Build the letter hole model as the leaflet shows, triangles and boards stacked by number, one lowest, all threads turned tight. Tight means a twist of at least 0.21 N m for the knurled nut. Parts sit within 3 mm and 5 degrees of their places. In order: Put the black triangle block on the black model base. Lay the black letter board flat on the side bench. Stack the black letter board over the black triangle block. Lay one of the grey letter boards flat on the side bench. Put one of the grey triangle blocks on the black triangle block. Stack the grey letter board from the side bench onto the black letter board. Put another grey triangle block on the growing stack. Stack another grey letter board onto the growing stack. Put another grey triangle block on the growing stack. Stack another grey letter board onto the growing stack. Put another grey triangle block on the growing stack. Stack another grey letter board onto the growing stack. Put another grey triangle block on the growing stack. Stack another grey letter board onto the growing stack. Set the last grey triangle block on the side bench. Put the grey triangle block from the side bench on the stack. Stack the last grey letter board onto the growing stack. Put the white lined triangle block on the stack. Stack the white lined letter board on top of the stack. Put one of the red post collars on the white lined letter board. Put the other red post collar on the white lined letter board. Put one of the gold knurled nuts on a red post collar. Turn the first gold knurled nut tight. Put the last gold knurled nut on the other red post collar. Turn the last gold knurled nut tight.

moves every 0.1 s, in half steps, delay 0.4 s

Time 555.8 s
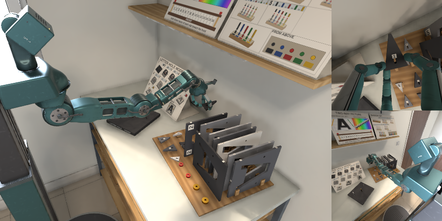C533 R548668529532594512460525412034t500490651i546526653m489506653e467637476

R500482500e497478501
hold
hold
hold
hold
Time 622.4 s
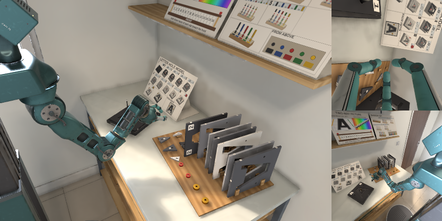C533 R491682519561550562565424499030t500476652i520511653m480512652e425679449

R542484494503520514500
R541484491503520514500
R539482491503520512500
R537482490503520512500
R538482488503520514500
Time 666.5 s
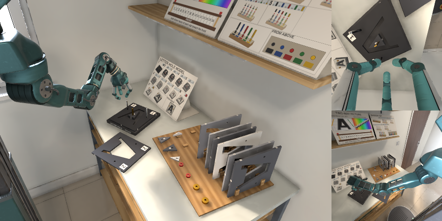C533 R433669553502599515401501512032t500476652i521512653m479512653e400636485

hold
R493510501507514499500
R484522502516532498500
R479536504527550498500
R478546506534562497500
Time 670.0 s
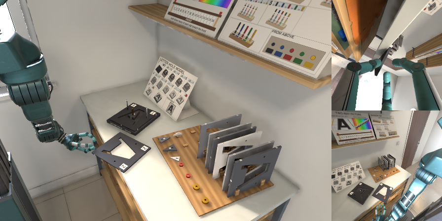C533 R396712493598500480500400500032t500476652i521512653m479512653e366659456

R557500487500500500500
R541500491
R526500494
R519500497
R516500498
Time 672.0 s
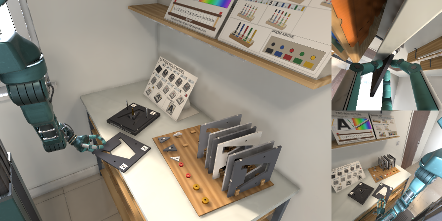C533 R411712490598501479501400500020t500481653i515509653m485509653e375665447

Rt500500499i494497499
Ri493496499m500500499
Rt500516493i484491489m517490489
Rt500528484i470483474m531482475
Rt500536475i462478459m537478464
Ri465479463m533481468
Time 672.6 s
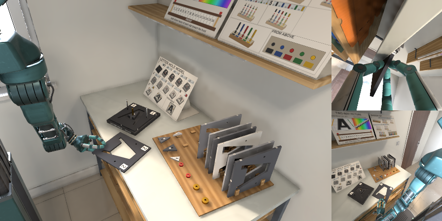C533 R411712491598501479501400500010t500483653i509505654m489506653e375665447

hold
Ri466480465m534480466
Ri466480465
hold
R499500502
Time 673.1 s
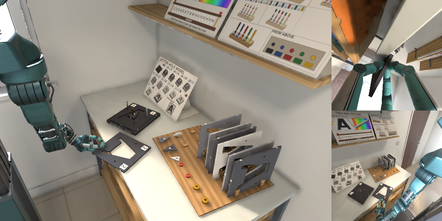C533 R411712490598500479500400500002t500485653i505503651m494503650e375665447

R499492502
R500480500
R500458500i467480466
R501444498
R501460498
R501484498i467480466
Ri467479467
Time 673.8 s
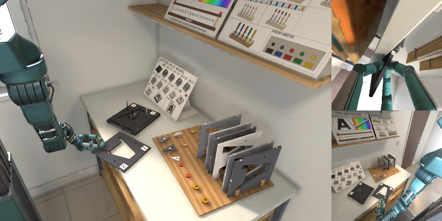C533 R411710491598501479501400500002t500485653i505503651m495503650e376665446

Ri467479467
R498498504501500498500i468479467
R499484513503496499500i468479467m534480465
R501466524507492499500i468479467m534480465
R501442538511486500500i468479467m534479465
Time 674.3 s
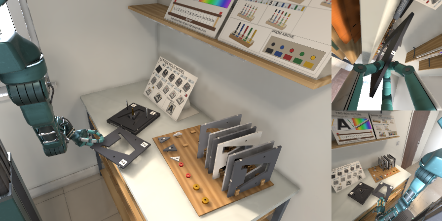C533 R411702490598501479501400500002t500485652i505503651m495503650e377666443

R503424545513484499500i468479467m534479465
R501424538513486499500i468479468m534479465
R504434528512488498500i468479468m533479465
R504448517508490497500i468479468m533479465
R502462510506494496500i468479468m533479465
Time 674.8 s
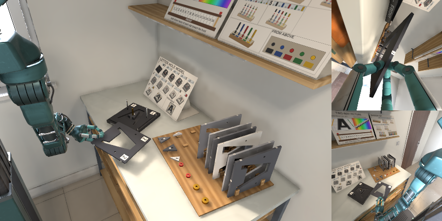C533 R411695496599503485502400495002t500485652i505503651m495503650e377667442

R500480504503496497500i469479468m533479464
Ri469479469m533479465
Ri469479469m533478464
Ri469479469m533478464
Ri469479469m533478464 B501500500
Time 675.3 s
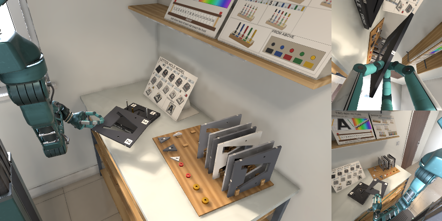C533 R412679503600504496503401485002t500485652i505503651m495503650e377667441

Ri469479469m533478464 B510500500
Rt499536475i469479470m533478464 B524500500
Ri469479470m533478464 B537500500
Ri469479470m533478464 B539500500
R509502504i470479470m533478464 B532500500
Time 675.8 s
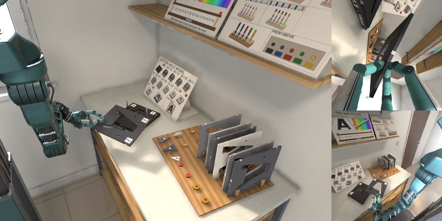C533 R412679503600503497503401485002t500485652i505503651m495503650e379667442

Ri470479470m533478463 B516500500
Ri470479470m533477463
Ri470479470m533477463
Ri470479471m533477463
Ri470479471m533477463
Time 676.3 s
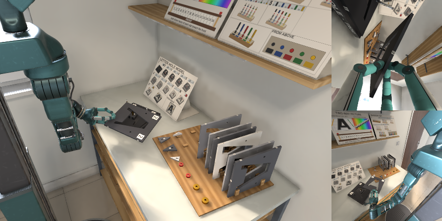C533 R427679512600504497503401485002t500485652i505503652m495503650e392667449

Ri470479471m533477463
Rt499536474i470479471m533477462
Rt499536474i471479471m533477462
Rt499536474i471479471m533477462
Rt499536474i471479472m533477462
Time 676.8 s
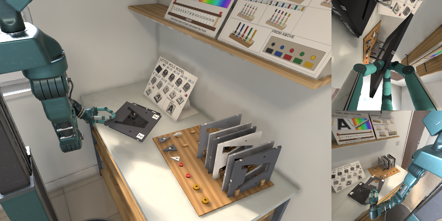C533 R426678511600503497503401485002t500485652i505503652m495503650e392667449

Rt499536474i471479472m533477462
R508498506500498500500t499536474i471479472m533477462
R512496507499494502500t499536474i471479472m533477462
R517492511498490504500i472479473m533477462
R522488516499488506500t499536474i472479473m533477462
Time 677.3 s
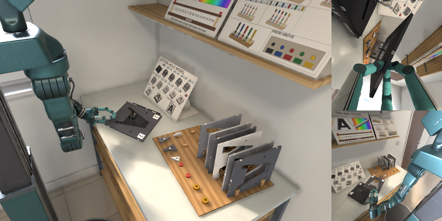C533 R426678511600503497503401485002t500485652i505503652m495503650e393667449

R526486520499486506500t499536474i472479473m533477461
R526486520500486504500t499536474i472479473m533476461
R525486517498486504500t499536474i472479473m533476461
R523486516498486504500t499536474i472479474m533476461
R522488516498484504500t499536474i472479474m533476461
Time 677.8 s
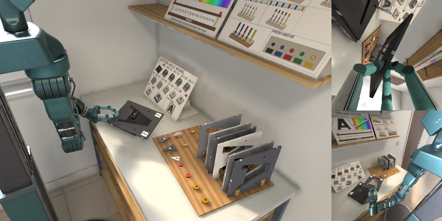C533 R430677514600507503507401486002t500485652i505503652m495503650e394667448

R521490513498484504500t499536474i473479474m533476461
R521492513498484504500t499536474i473479474m533476461
R518492514499482502500t499536474i473479474m533476461
R516494513497482501500t499536474i473479475m533476461
R515496511497482503500t499536474i473479475m533476461
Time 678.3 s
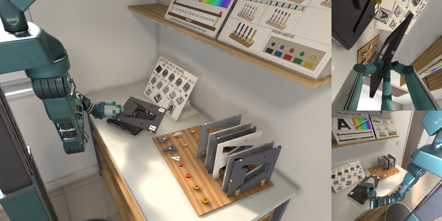C533 R437674520598513518515402489002t500485652i506503652m495503650e397668446

R513496510497482503500t499536474i473480475m533476461
R511498509497482503500t499536474i473479475m533476460
R511498509497482503500t499536474i474480475m533476460
R509498508497480501500t499536474i474480475m533476460
R507496509497480501500t499536474i474480476m533476460
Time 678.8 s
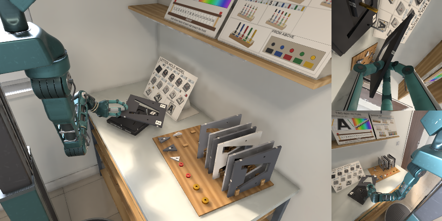C533 R441673524593516532519402494002t500485652i506503652m495503650e399669443

R507498509497480501500t499536474i474480476m533476460
R508498508499482502500t499536474i474480476m533476460
R506498507499482502500t499536474i474480476m533476460
R504496506498480499500t499536474i474480477m533476460
R503496503498480499500t499536474i475480477m533476460
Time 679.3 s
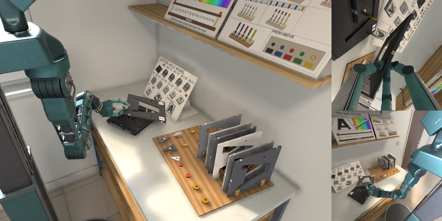C533 R444672527586520547523403501002t500485652i506503652m495503650e401670439

R503494503500480500500t499536474i475480477m533476460
R502494505501482498500t499536474i475480477m533475460
R501496503501482498500t499536474i475480477m533475460
R501494503501480498500i475480477m533475459
R501494503501482498500i475480477m533475459
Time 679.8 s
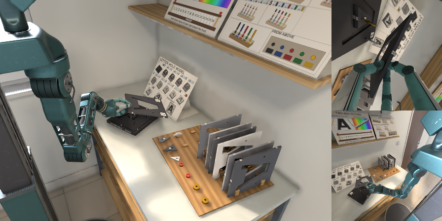C533 R445672529576522561523403507002t500485652i506503652m495503650e402670436

R499494502502482496500i475480477m533475459
R497492501503482497500t499536474i476480478m533475459
R498492499503482497500t499536474i476480478m533475459
R498492499504482495500t499536474i476480478m533475459
R496492498504482495500t499536474i476480478m533475459
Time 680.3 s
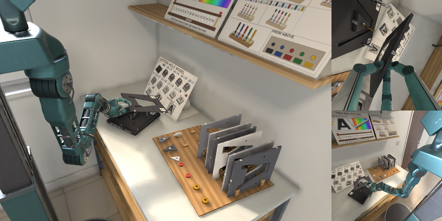C533 R445670531563522575521403511002t500485652i506503652m495503650e402670431

R496490498504484495500t499536474i476480479m533475459
R497490497504484495500t499536474i476480479m533475459
R497490497504484495500t499536474i476480479m533475459
R497490497504486495500t499536474i477480479m533475459
R495490496504486495500t499536474i477480479m534475459
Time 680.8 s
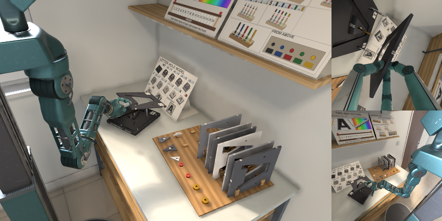C533 R444668531551518584517402511002t500485652i506503652m495503650e402671428

R495490496505486493500t499536473i477480479m534475458
R495488496505486493500t499536473i477480479m533475458
R496488494507488494500t499536473i477480479m533475458
R496490494507488494500t499536473i477480479m533475458
R496490494505488493500t499536474i477480480m533475458
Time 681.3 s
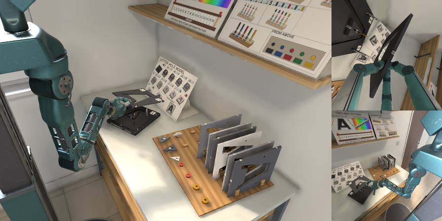C533 R442666530538513592511401510002t500485652i506503652m495503650e401671424

R495488496505490493500t499536474i478480480m533475458
R497488497507492494500t499536474i478480480m533475458
R495490496507492494500t499536474i478480480m533475458
R496492494504492495500t499536474i478480480m533475458
R497492497504494495500t499536474i478480480m533475458
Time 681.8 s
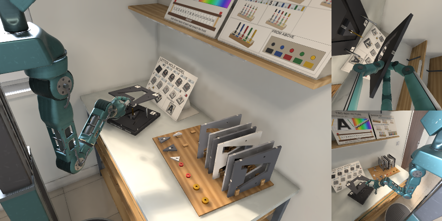C533 R441663529528508596505400507002t500485652i506503652m495503650e400671423

R499494497503496497500t499536474i478480481m533475458
R499504497503496499500t499536474i478480481m533474458
R500512500t499536474i478480481m533474458
R500516500t499536474i478480481m533474458
R500516500t499536474i478480481m533474458
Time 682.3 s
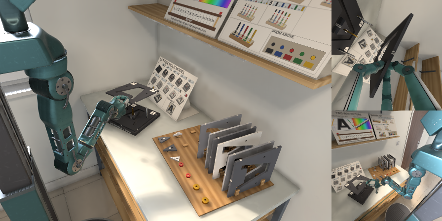C533 R440660528521503598500400503002t500485652i506503652m495503650e398670421

R498518499t499536473i479480480m533474457
R498518499t499536473i479480480m533474457
R500518500t499536474i479480481m533474457
R500516500t499536474i479480481m533474457
R500516500t499536474i479480481m533474457
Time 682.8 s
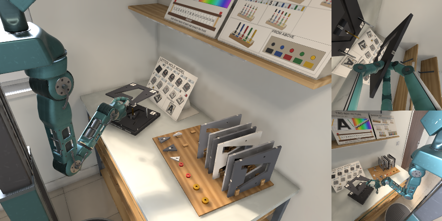C533 R440663528520502598499400502002t500485652i506503652m495503650e397670420

R500516500t499536474i479480481m533474457
R500510500t499536474i479480481m533474457
Rt499536474i479480481m533474457
Rt499536474i479480481m533474457
Rt499536474i479480481m533474457
